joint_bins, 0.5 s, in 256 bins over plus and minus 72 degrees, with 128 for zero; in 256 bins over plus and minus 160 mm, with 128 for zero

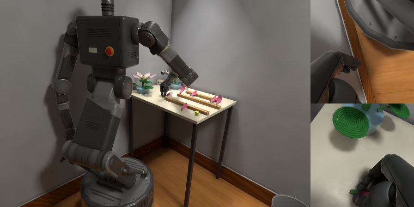R joints 32 36 -45 85 67 -69 -24, 426 -174 778, -27 -4 -96, 55 81 -19, 1, tips 15 35 125, 16 57 127, 6 43 75, -10 40 66, -21 39 59. L joints -24 13 -30 33 -13 -13 43, -154 289 415, -67 10 -73, -74 -3 67, 96, tips 15 12 123, 21 -106 124, 4 -106 125, -13 -107 122, -28 -104 102. Torso joints 352. Base. Camera -910 -615 1256, 87 33 -36, 37 -93 3

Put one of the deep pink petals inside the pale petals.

134 130 127 139 129 120 127 0 129 133 127 129 123 127 128 128 125 128 128 125 128 129 124 128 128 128 128 128 128 128 255 128 128 128 128 128 128 128 128 128 128 128 128 128 128 128 128 128 128 128
